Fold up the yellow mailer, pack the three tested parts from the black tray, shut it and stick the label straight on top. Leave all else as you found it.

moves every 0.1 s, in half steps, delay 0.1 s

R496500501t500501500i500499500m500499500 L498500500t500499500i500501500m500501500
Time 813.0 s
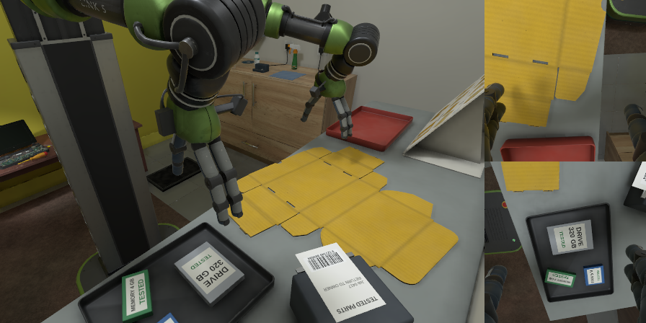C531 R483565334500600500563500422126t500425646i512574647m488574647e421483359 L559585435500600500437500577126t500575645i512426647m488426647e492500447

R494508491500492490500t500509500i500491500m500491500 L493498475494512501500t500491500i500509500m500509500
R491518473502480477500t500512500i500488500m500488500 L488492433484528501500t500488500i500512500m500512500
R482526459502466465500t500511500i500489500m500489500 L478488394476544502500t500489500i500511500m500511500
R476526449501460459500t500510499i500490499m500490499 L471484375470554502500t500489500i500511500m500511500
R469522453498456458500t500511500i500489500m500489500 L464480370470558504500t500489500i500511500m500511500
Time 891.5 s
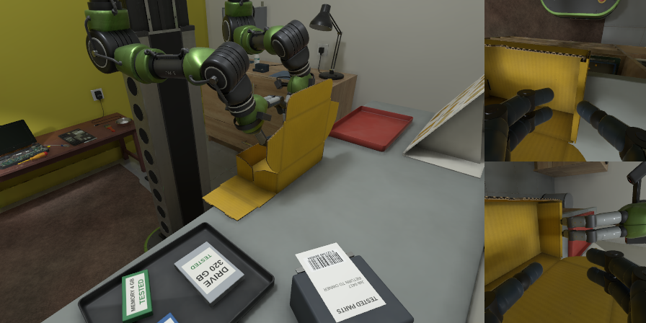C531 R519574411564547561527412540049t500466645i512532646m488532646e420531437 L538585436490596473568526568028t500523645i512477646m488478647e500531517

R396512410513506507500 L466538412492502520500
R396514412513508507500 L473560429491502519500
R394524417514510508500 L484582453489502515500t500501500m500499500
R396540424514512508500 L492592473492500512500
R405564435516512509500 L498584490493500507500
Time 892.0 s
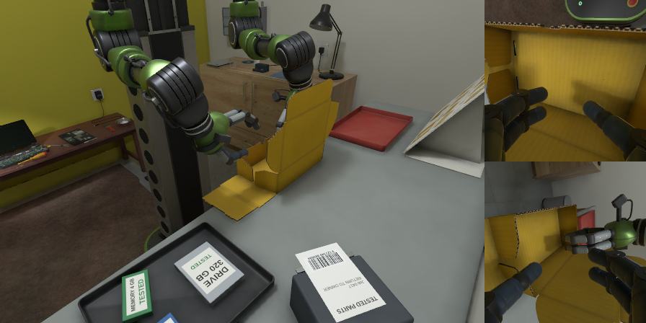C531 R498577393565543562532410529050t500466645i512533647m488533647e423531437 L532595420478592469565538566039t500528645i512472647m488472646e504531506

R421574450515512511500 L500562497
R449560470 L500536500
L499518501
Lt500503501
Lt500505502
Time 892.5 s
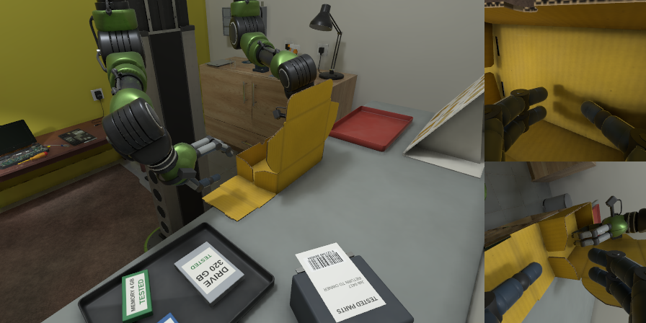C531 R485588386567541562538409520050t500466645i512533647m488533647e426531434 L532604419476591467564541565036t500525644i512472647m488472646e505531505

R500502500 Lt500506502
Lt500507502
Lt500508503
R494504503503502500500 Lt500509503
R477514519512508505500 Lt500509503
R459528536522516509500 Lt500510503
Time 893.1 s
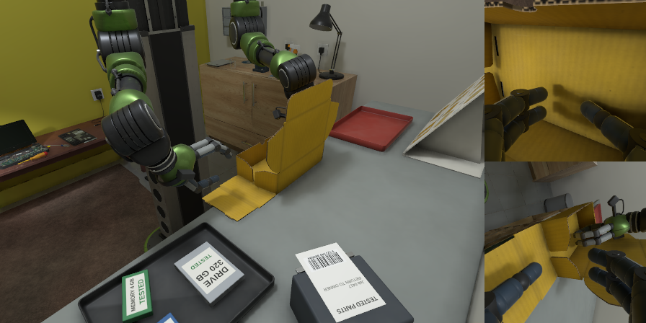C531 R484588386567541561539410518050t500466645i512533647m488533647e426531434 L532604419476591467564540566036t500525645i512472647m488472646e505531505

R452548543523522510500 Lt500511503
R456564539519526509500
R471580522507524504500 Lt500512503
R489582506497522497500
R515564484485516489500 Lt500512502
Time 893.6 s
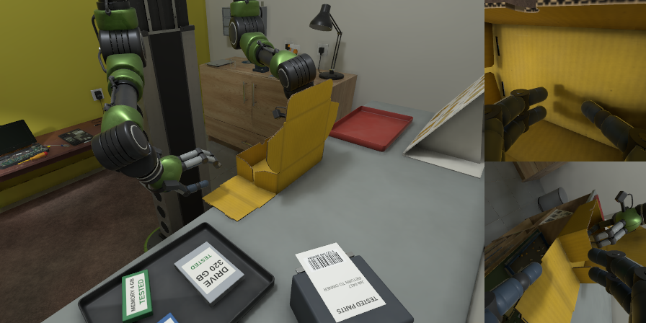C531 R477599392574537555544410502050t500466645i512533647m488533647e425531439 L532603418476591467564540566037t500526645i512472647m488472646e505531505

R534532469478514485500 Lt500513502
R534486472482508484500
R522452485492504485500 Lt500514502
R514430499503498481500
R514426508509492478500
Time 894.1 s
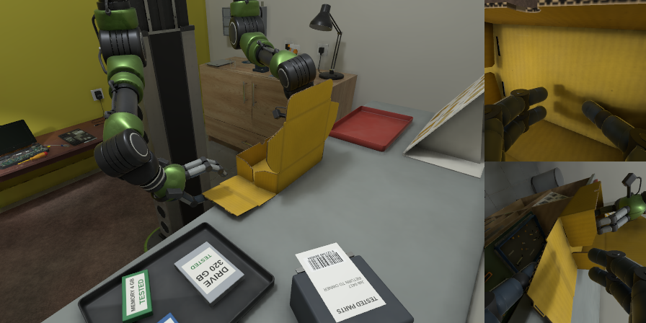C531 R482598388582533547534406507051t500465645i512533647m488533647e425531440 L532603418476591467564540566038t500527645i512472647m488472646e505531505

R519434515507488471500t500501500 Lt500514502
R522444517503486467500 Lt500515502
R529454521503486464500t500502500
R534460525507484466500
R538466532514484467500t500503500
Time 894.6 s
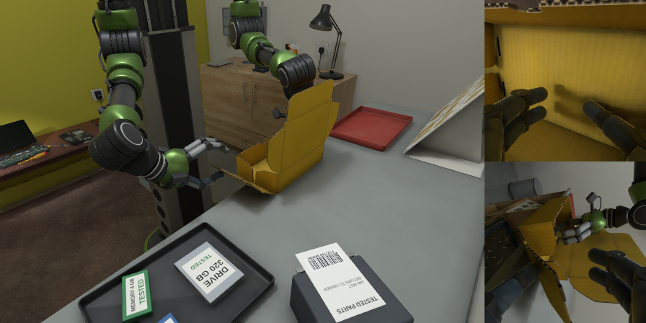C531 R487586391582514555513401506051t500465646i512533647m488533647e425531440 L532603418476591467564540566038t500528645i512472647m488472646e505531505

R541472538520484467500 Lt500515503
R546482539524484468500
R544496535524486471500 Lt500516503
R535524524515488481500
R523546513505492494500 Lt500516502
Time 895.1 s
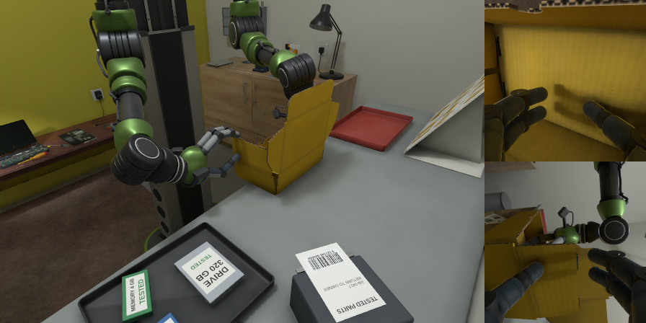C531 R495582398576488564491401492048t500468645i512533647m488533647e426531433 L532603418476591467564540566038t500528646i512472647m488472646e505531505

R516544506491492510500t500499500
R514528508480492522500
R515512511470492530500t500497500 Lt500517502
R513502512469492531500t500497500
R512500508477494522500t500497500
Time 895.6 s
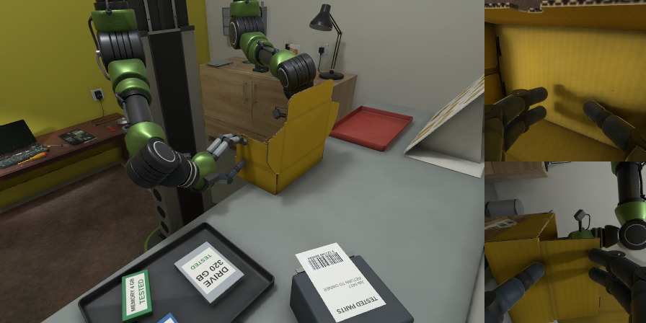C531 R498588400572506569504400504049t500467645i512533647m488533647e426531433 L532603418476591467564540566039t500528646i512472647m488472646e505531505

R507500504t500497501
Rt500499500
hold
Rt500501500
Lt500518502
hold
hold
R504504501
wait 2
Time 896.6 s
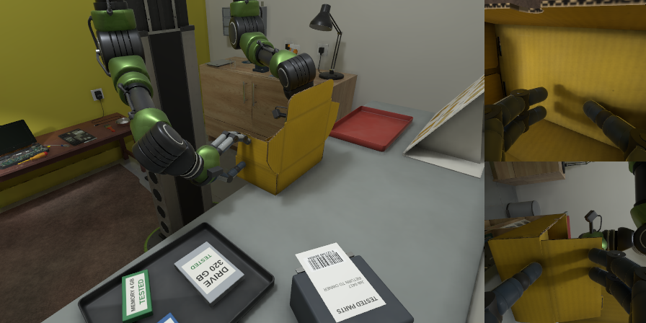C531 R499588400571514569509401510050t500466646i512533647m488533647e425531435 L532603418476591467564540566039t500528646i512472647m488472646e505531505

R503502503
hold
Lt500518501
hold
R507502501493500507500 L502518504
R514500502484498518500 L506516503t500518502
R523500502473496527500 L508516500
R526498502467494533500 L510516498
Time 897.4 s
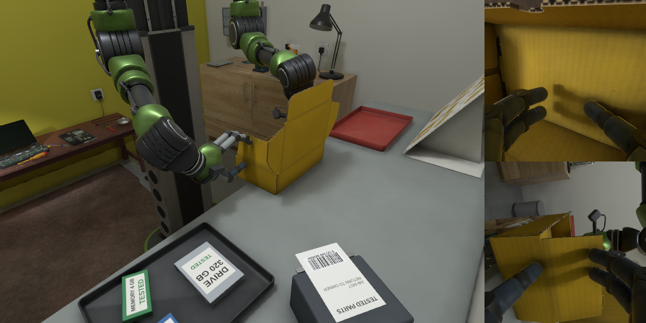C531 R499588400569521569515402514050t500466646i512533647m488533647e424531435 L532603418476591467564540566039t500529645i512472647m488472646e505531504

R524500503465494533500 L511516497
R520502505465496533500 L511516494
R516504509466498531500 L510516495
R515504511466500531500i500499500 L507516495
R513506512467500530500 Lt500517503
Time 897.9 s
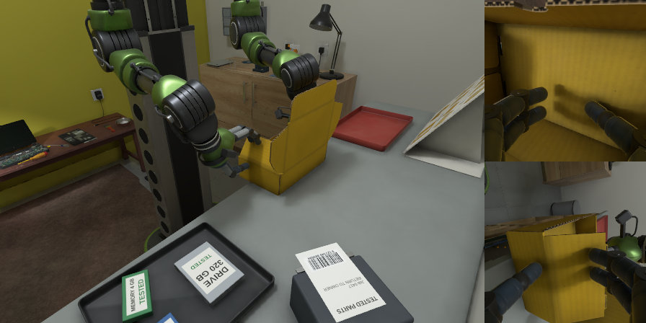C531 R503589401558554561537416539051t500466646i512533647m488534647e421531437 L534603417476591468564540566041t500530645i512472647m488472646e506531502

R512506511469500528500m500499500
R510508509470500527500 Lt500516503
R512510508470500527500
R512516508469500528500m500498500 Lt500515502
R513522509467500530500t500499500i500501500m500499500
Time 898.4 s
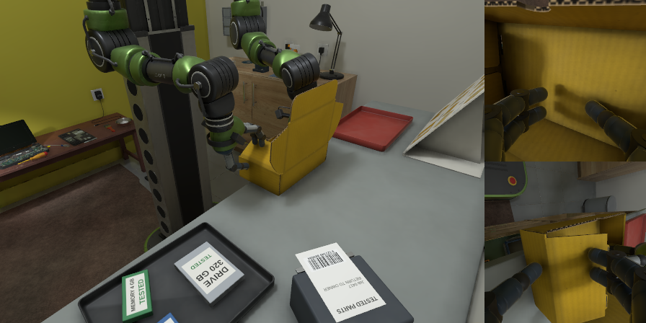C531 R505590403546574549551433554051t500466646i512533647m488534647e419531437 L534603417476592468564540566041t500531646i512472647m488472646e506531502

R512532508476500524500t500498500i500503500m500501500 L501508501t500514502
R507542507491500510500t500500499i500501500m500499500 L501490501
R506544503497500503500t500501500 L501474501
R503536503492500506500t500501500m500499500 L501466501t500509501i500501500
R501526501481500515500t500501500i500499500 L499454510494502503500t500493499i500503500m500503500
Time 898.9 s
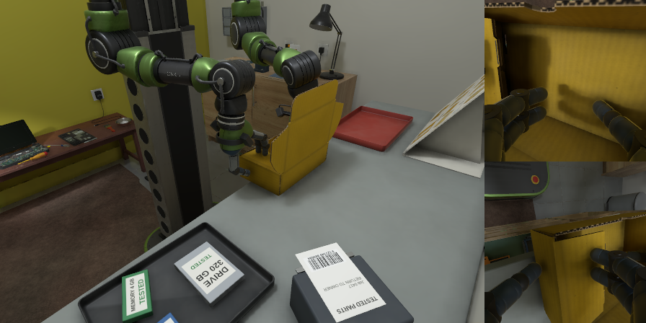C531 R506597404537584540558446561052t500465645i512535647m488535647e420531434 L534600417476591467564541566052t500542648i512472647m488472646e505531503

R499520504475500521500t500505499i500495499m500495499 L498444520486502506500t500495498
R499520504474500522500 L498440528479504511500t500492498i500503500m500503500
R497520503474500520500t500505500i500495500 L497440530475504512500t500493498m500502500
R496520502475500515500t500504500i500496500m500496500 L499450518474504514500t500494499
R496520499481500509500t500503500i500496500m500496500 L500462506474504511500t500494500
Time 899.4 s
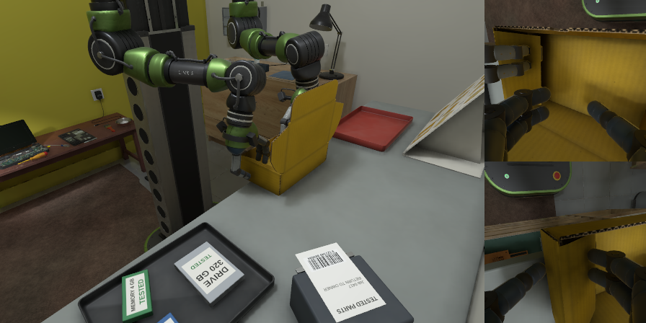C531 R506601404525594524564466569043t500471645i512531646m488531646e423531432 L534588421469584456562553558038t500531645i512476647m488476646e502531512

R494520497485500505500t500503500i500495500m500495500 L500474494474504511500t500495500
R493518496489500500500t500503500i500495500 L500480489474504511500t500495500
R491512495490502499500t500503500m500496500 L500482489472504513500t500498500i500502500m500503500
R490508496489502500500t500503499i500496500m500496500 L500480489472504513500t500495498i500505499m500505499
R491504498483502504500t500504499i500495500m500496500 L500482489472504513500t500499500i500499500m500499500
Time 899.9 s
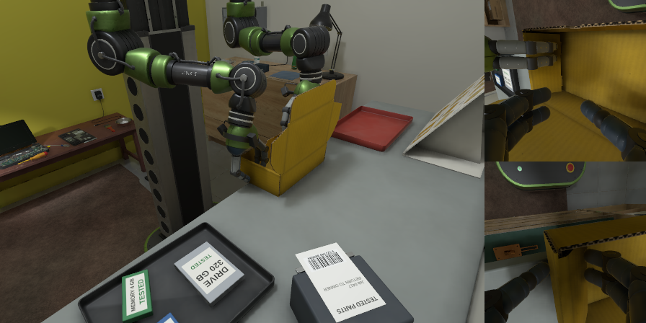C531 R505603402523596515565473571035t500475645i512527646m488527646e422531432 L534582418460572443558568545030t500525645i512478646m488478646e500531515

R493502499479502508500t500505499i500495499m500495499 L498484487475504512500i500498500m500498500
R494502497481502509500t500505499i500494499m500495499 L494488483477504514500
R494502497485502505500t500506499i500494499m500494499 L488490481477504517500
R496502496494500497500t500506498i500494499m500494499 L482494478478504518500
R494500497502498489500t500507498i500494499m500494499 L481496477478504518500
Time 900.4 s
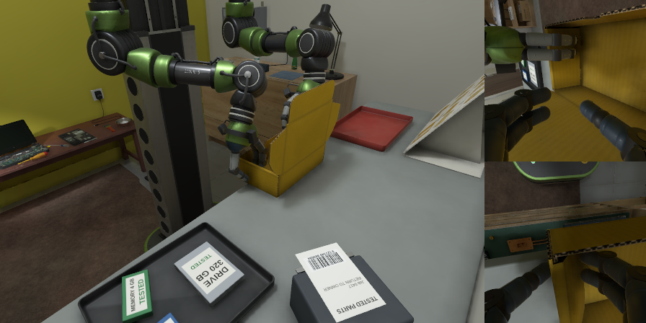C531 R504603402519598504567484573026t500479644i512523646m488522645e422531432 L532579415452557433551580531031t500525645i512476646m488476646e499531516

R496500499507498487500t500508498i500493499m500494499 L473498470482504516500
Rt500508498i500493499m500494499 L461500459
Rt500508498i500492498m500493498 L453502451
Rt500508498i500491498m500492498 L447504446
Rt500509497i500490497m500491497 L457504455
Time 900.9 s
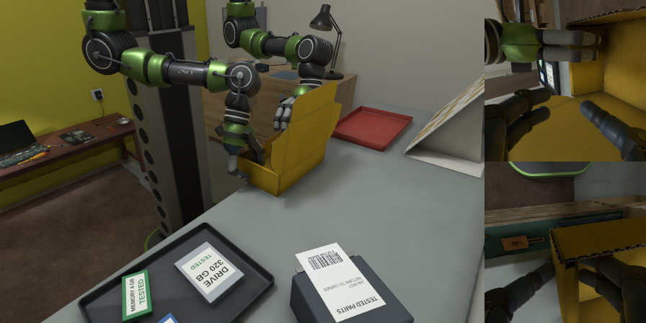C531 R504603401525597507565478573020t500482643i512520646m488519645e419531433 L525579406446548430545586524031t500525645i512476646m488476646e501531514

Rt500510497i500489497m500490498 L472502471
Rt500511496m500490497
Rt500512496i500489496m500490497 L496502499
Rt500514495i500488496m500489496
hold
Rt500515495i500486496m500487496
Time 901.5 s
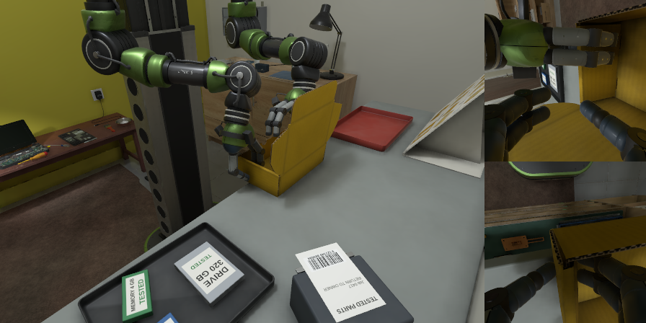C531 R504603401525597507565478573018t500483643i512519646m488518645e419531433 L521579403447548430545586524031t500525645i512476646m488476646e501531513

hold
R497502500t500516493i500485494m500486495
Rt500518492i500483493m500484494
R496500502
R496500502t500519492i500482494m500483494
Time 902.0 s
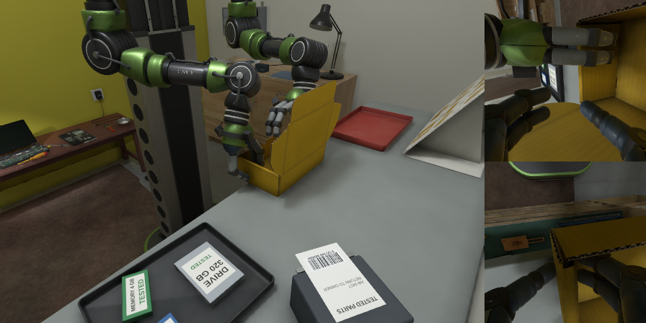C531 R503603401525597507565478573017t500484644i512519646m488518646e419531433 L521579403447548430545586524031t500525645i512476646m488476646e501531513

hold
Rt500521491i500481493m500482493
hold
R499502501503500497500
R497502500507498493500
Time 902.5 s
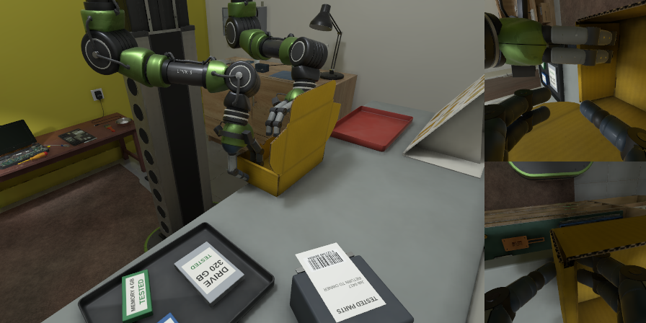C531 R503603401525597507565478573017t500484644i512518646m488517646e419531433 L521579403447548430545586524031t500525645i512476646m488476646e501531513

R494502500512496487500
R493502499518494484500
R493502499516494485500
R494502500501498499500
R497502503484502515500i500482492m500482493
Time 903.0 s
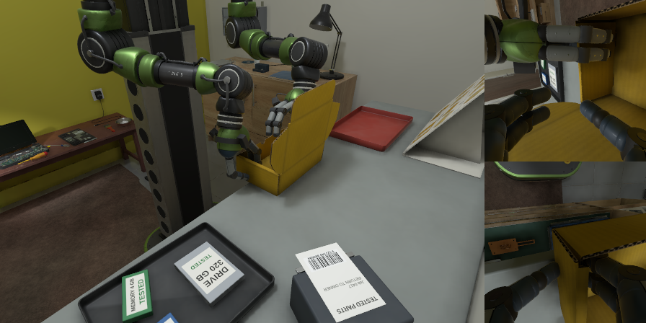C531 R502603401532593516561467572010t500488643i512515646m488515645e415530435 L521579403447548430545586524031t500525645i512476646m488476646e501531513

R503504506470504527500
R505504507470506527500
R502502504488502510500
R499500501505500494500
R496500499512498490500t500519491i500487495m500487495
